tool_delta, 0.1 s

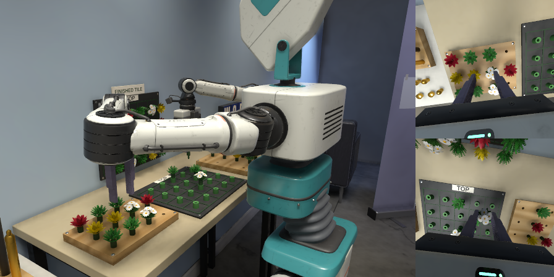R -81 362 1226, 0 100 0, 52 0 85, 37. L -247 380 815, 0 100 1, 53 0 85, 53. Base. Camera 489, 0 25 97, 100 0 0

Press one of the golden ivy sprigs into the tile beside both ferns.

R506470517500501500497 L491463504501499500500
